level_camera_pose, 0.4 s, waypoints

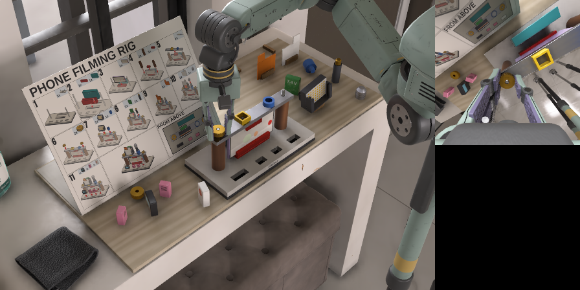R 0 887 1021, 0 100 0, 99 0 16, 27. Base. Camera 1039, 0 68 74, 100 0 0
R500722505500600500599500516027 B500500500

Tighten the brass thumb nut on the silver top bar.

R500722505500600500569500427017
